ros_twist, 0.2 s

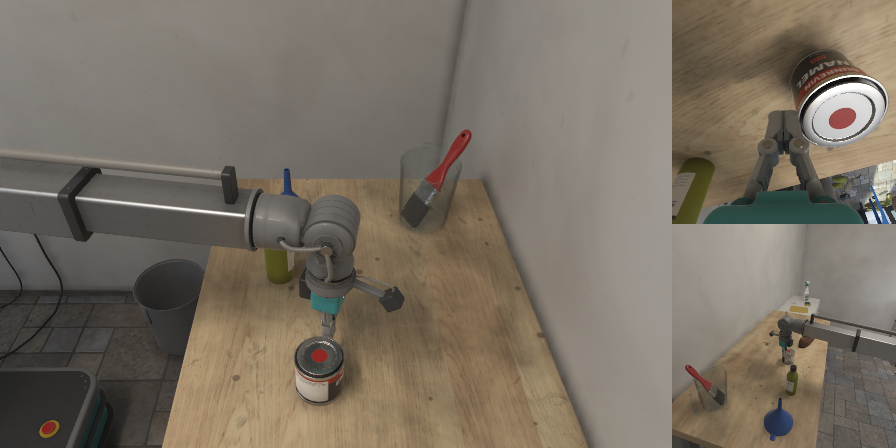R 932 -156 74, -2 -5 -100, -31 -95 6, 0. Camera 925 -651 702, 2 76 -64, 100 -2 1

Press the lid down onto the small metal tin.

twist: {linear: {x: 0.004, y: 0.017, z: 0.000}, angular: {x: 0.00, y: 0.00, z: 0.00}}
gripper: {position: 0.000}
